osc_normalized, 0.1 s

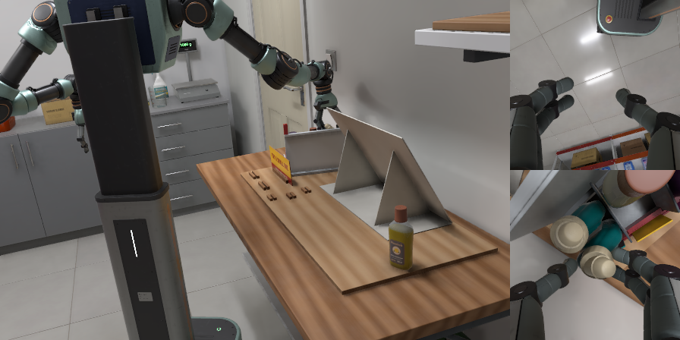R 470 -597 159, 1 -13 -99, 41 90 -11, 38, tips 0 -29 146, 12 28 147, -12 24 147. L 233 299 216, 0 0 -100, -100 0 0, 49, tips 0 34 146, 12 -33 147, -12 -33 147. Base. Camera -1365 -617 667, 93 17 -34, 15 -98 -10

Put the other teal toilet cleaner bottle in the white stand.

[0.000, 0.000, 0.000, 0.000, 0.000, 0.000, 0.19, 0.000, 0.000, 0.000, 0.000, 0.000, 0.000, 0.000, 0.000, 0.000, 0.000, 0.000, 0.000, 0.000, 0.000, 0.000, 0.21, 0.000, 0.000, 0.000, 0.000, 0.000, 0.000, 0.000, 0.000, 0.000, 0.000, 0.000, 0.000]
